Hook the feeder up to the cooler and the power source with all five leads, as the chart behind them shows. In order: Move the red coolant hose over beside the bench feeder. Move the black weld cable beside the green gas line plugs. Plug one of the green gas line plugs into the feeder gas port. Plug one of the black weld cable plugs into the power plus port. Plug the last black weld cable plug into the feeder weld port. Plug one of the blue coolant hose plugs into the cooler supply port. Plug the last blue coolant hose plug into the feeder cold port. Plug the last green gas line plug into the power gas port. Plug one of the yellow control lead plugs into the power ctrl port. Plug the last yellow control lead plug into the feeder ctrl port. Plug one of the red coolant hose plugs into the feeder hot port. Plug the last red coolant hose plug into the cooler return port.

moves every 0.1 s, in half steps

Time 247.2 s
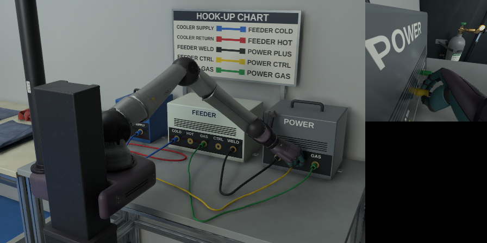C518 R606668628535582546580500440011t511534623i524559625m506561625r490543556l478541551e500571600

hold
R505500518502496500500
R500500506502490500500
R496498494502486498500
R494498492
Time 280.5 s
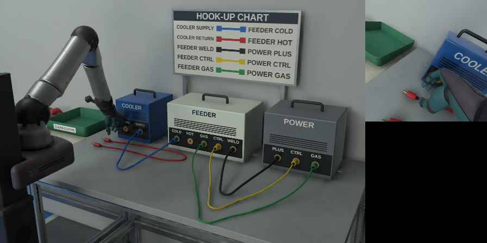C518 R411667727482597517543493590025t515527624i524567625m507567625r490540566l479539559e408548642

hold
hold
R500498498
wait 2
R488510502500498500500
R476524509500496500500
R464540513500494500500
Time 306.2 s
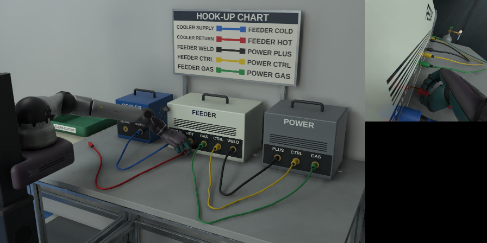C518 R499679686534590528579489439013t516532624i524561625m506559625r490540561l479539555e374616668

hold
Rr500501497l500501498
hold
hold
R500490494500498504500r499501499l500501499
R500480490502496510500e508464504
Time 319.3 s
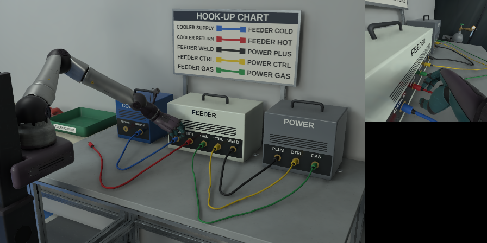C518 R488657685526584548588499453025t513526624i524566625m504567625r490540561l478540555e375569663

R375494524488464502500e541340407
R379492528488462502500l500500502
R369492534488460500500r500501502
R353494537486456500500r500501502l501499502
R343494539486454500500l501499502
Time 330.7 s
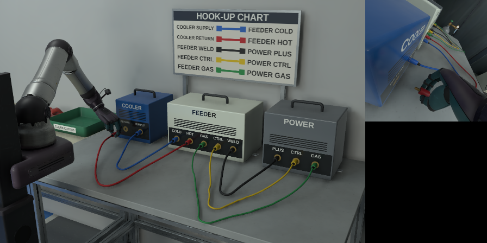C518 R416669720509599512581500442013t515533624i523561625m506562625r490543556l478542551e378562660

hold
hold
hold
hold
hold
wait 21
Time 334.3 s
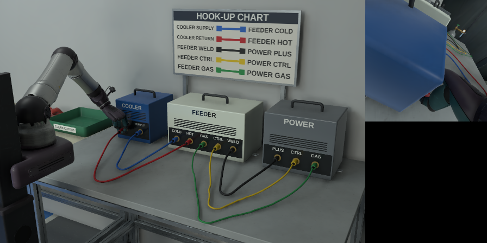C518 R422669732509599515585500448014t514532624i524560624m506561625r490543556l478542551e381570663

R504498504t504521493i499492498m500489495
Rt505523492i498490497m500487494
R502498502502500500500
hold
R502496502
hold
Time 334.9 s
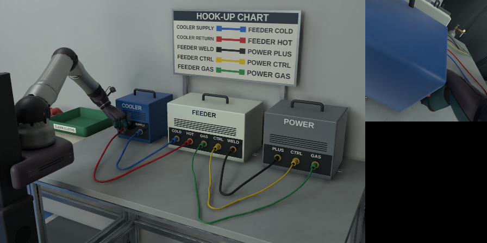C518 R422669732509598515585500448013t514533624i523560625m507561625r490543556l478542551e381570663

hold
R500496496
R494496490
R485496476t507523492e484478493
R477498461
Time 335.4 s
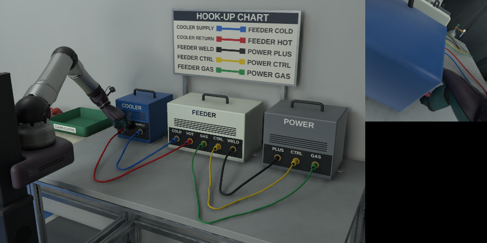C518 R422669732509598515585500448013t515533624i523560625m507561625r490543556l478542551e381569663

R472498449
R472498447
R481498459
hold
Rt503523491
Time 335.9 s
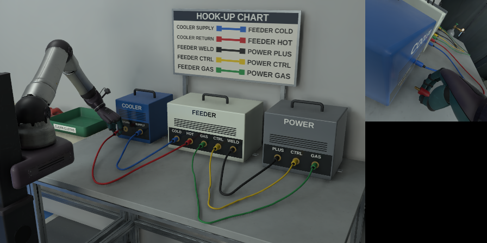C518 R417669724509598515585500448013t517532624i523561625m507560625r490543556l478542551e378562660

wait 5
R500498498
hold
hold
hold
hold
Rt502523491i499490496
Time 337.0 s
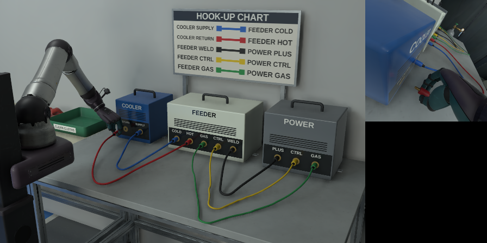C518 R417669723509598515585500448013t516533624i523561625m507560625r490543556l478542551e378562660

hold
hold
hold
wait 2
R504500504500498500500
R510502512500496500500
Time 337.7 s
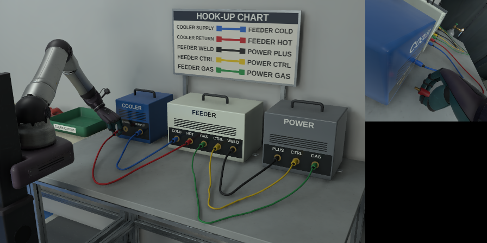C518 R417669724509598515585500448013t516532624i524560624m507561625r490543556l478542551e378562660

R519502525
R523500533
R523498535500498500500
R521498531t503521493i498492498m499489495
R517498523t503518494i499493498m499490495
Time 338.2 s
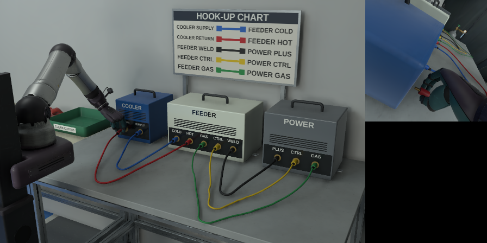C518 R421669730509598515586500450013t515532624i524561625m507561625r490543556l478542551e380567662

R513498518t503516495i499494498m499491496
R508498512498500500500
R506496508498500502500t503517495m499490496
R504496504t503520493i499492498m499489495
R504496502498500502500t503517494i499493498m499490495
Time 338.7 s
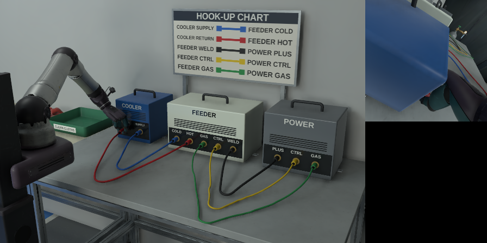C518 R422669732508599514587500450014t515533624i524561625m506561625r490543556l478542551e382570663

Rt504519493i498492497m499489494
Rt505522492i498491497m499487494
Rt506523492
Ri499491497
hold
hold
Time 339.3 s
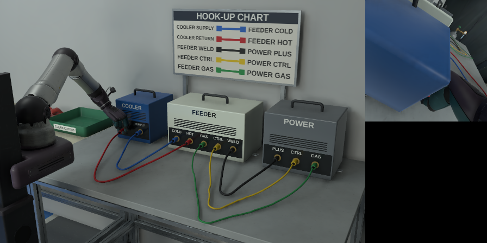C518 R423669732508599513587500450013t514533624i524560625m505561625r490543556l478542551e382570663

R498498496504500498500
R496498492506500498500
R496500490
hold
R502500496
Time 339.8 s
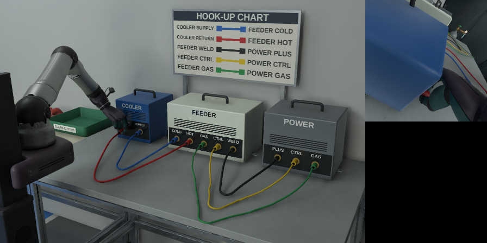C518 R422669732509598515587500450013t516532624i524561625m505560625r490543556l478542551e381569663

R504500500
R504498504498502500500
R504498504496502502500
R504496504t502521493i498491497m500490496
Rt502519494i498492498m501491496e498510504
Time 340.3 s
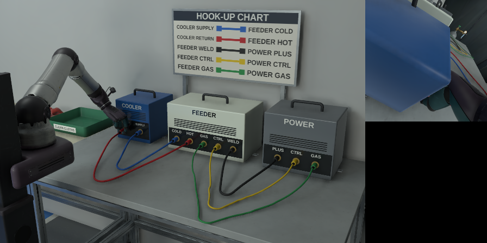C518 R423669733508599514586500450013t516532624i524561625m505561625r490543556l478542551e382570663

Rt502516495i499493498m501492497
Rt503518493i499492497m500490495
Rt503521492i498491496m499489494
Rt503523491i498490496m499487493
Rm500488495
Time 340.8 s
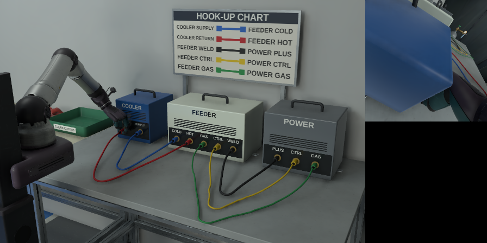C518 R423669733508599514586500449013t515533624i524561624m505561625r490543556l478542551e381571664

hold
hold
R502496502496500502500
R504494504494500504500
R506496508494500504500m499487494
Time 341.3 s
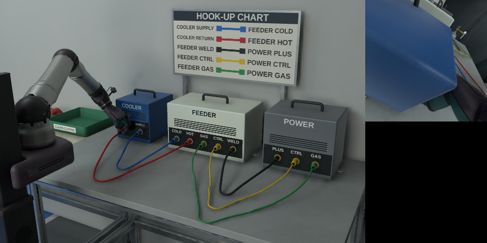C518 R423669733507599511586500449013t515533624i524561624m506561625r490543556l478542551e382572664

R508496510
hold
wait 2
Rt506522492
hold
hold
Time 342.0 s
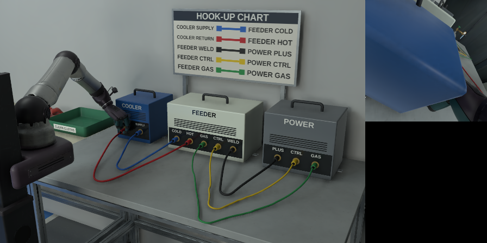C518 R423669733506599510586500449013t514533624i524561624m506561625r490543556l478542551e383574665

R500494502498500502500
R498494498494502504500
R498494498
hold
R502494500498500502500
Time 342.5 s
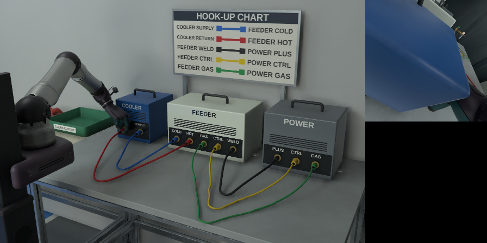C518 R423669733504600507586500449013t515533624i524561624m506561625r490543556l478542551e384574665

R504496504496500502500
R504496506
R506496508
hold
R504496506
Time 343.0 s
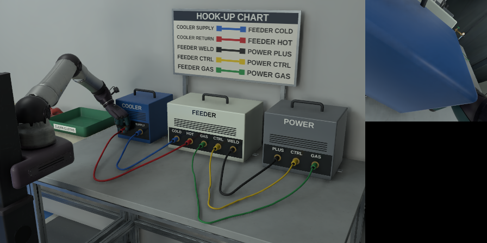C518 R424669734504600505586500449013t515533624i524561624m506561625r490543556l478542551e384577665

hold
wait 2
R498498496520500487500t503511497i499495499m499493497
R496500490539500477500t500499500i500499500m500499500
R493500484555500468500t500498500i500502500m500502500
R491502480563498464500t501498500i500503500m501503500
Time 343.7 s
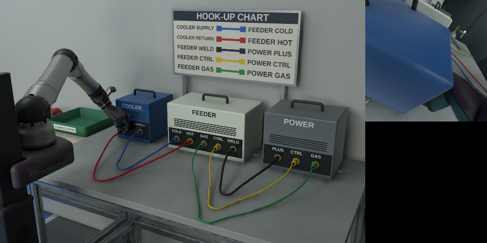C518 R424669734513597520586499448017t514531624i524562625m506562626r490543556l478542551e380570663

R489504478563498464500t501499500
R489502478561498466500i500500499m500501500
R491500484545500477500t500498500i500499500m500501500r500499502l500499501
Ri500500501r500498506l501498505
Ri500501501
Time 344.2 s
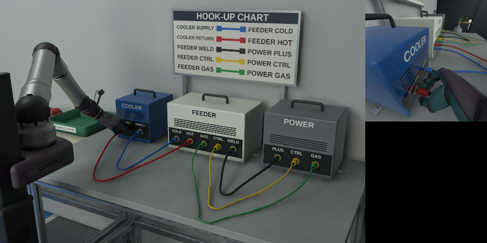C518 R422669733531580552586500449021t515529624i524564625m506565625r490542558l478541553e364565661

Rr500499504
Rr500499503l500500502
Rr500499503
Rr500500502l500500502
Rr500500502
Rr500500502l500500502
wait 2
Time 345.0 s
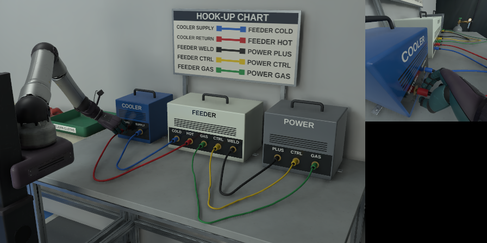C518 R423669733531579553586500449022t515528624i524565625m506565625r490540566l479539560e363565661

Rl501499501
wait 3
Rt500501500i500499500m500499500
R502498496t500505500i500495500m500495500
Ri500495500m500495500
Rt500504500i500499500m500499500
Rt500506498i499496498m500496498l500500499
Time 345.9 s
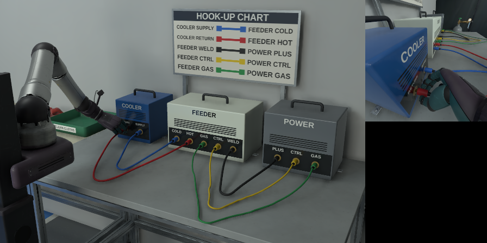C518 R423669732531579553586500449016t515531625i524562626m506562626r490540566l479539560e363565661

Rt502520493i498489496m499490495r500500497l500500498
Rt504531486i497483494m499483492l500500497
Rt504533484i497482493m499483491r500500497
Ri497482493m499483492r500500497l501501497
R502498496r500500497
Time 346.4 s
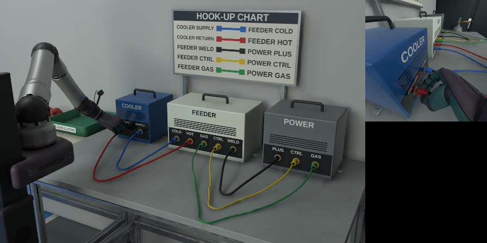C518 R423669733531579553586500449012t515534624i524561625m506561625r490540562l479539556e363565661

Rr500500497l501501498
R502498500498506500500r500500497l500500498
R500496504496516502500
R500496510496524502500r500501497l500500498
R500496514496528504500
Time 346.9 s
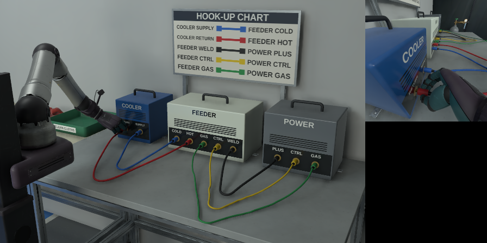C518 R423669733534580550583500444012t514535623i524560625m506562626r490540558l479540553e365566662

R503496518496526504500
R505496520498522502500t507531485m499481490r499501499l500501499
R505496524500516502500
R507498524500512502500
R509498522t510531486r500502499l500501499
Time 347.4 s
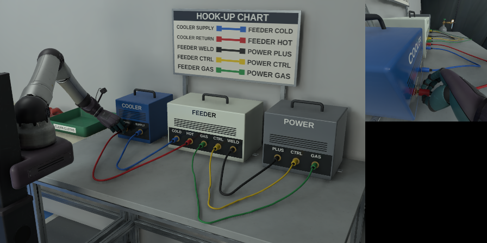C518 R423668734540582542573499432011t510536623i524560625m503563626r490542556l478541551e368571664

Rt509531485m502481490
hold
hold
hold
R509498516502496500500
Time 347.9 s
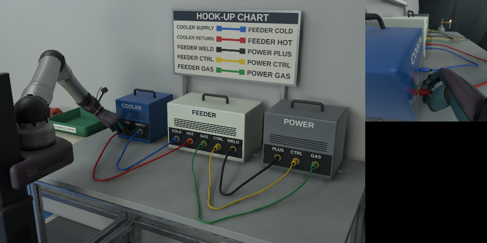C518 R423668735540582541572499430011t509537622i524560625m503564626r490543556l478542550e369573665

R509498516500494502500
R511498516
hold
R506498510502496500500
hold
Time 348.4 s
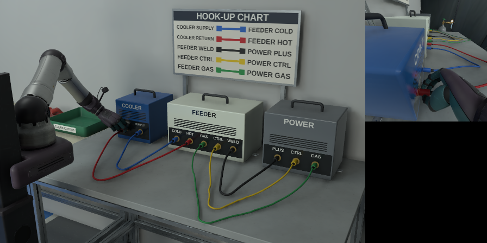C518 R424668736539583541573499432011t509536622i524560625m503564626r490543556l478542550e370572665

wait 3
R506500512
R508500514
hold
hold
R502500502502492500500
R498500490502488500500
R498500488502488500500
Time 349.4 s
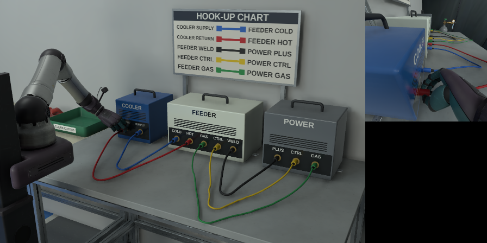C518 R424668736538582542574499433011t509536622i524560625m503564626r490543556l478542550e369571664

hold
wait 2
Rt506531485m501482491
hold
hold
R496494492t503517494i498491497m501490496
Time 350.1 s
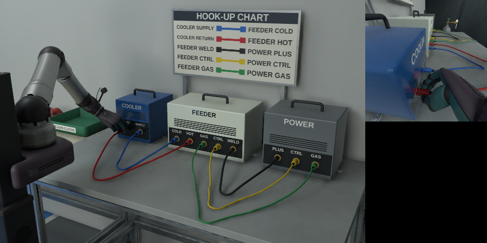C518 R423668735537582544577500436011t511536623i524560625m504563626r490543556l478542550e368569663

R494488488t501500500i500499500m500499500e490490494
R489476482t500498500i500502500m499502500e488478490
R485462474t500497500i500504500m499504500e485462482
R479442465500500502500t500489500i500511500m500510499r500499502l500499501e485442472
R474430453498500502500t502477501i500521500m501521499r500496504l501498505e485428460
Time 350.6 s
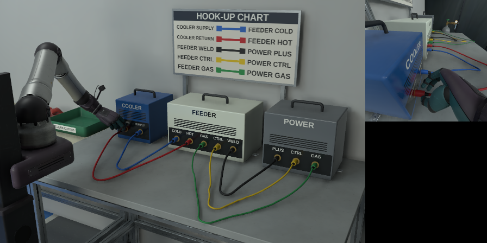C518 R421664732536582544577500437023t512530623i524566625m504569626r490543556l478541551e366563661

R464418433494500504500t502479501i500520500m502517500r500499505l500499504e484410446
R453412415490500508500t502486501m502510500r500499503l501498504e486400434
R445408402486500510500i499505500r500501504l501499504
R441410396484500513500t501498500l501499504
R441414398484500513500r500501503
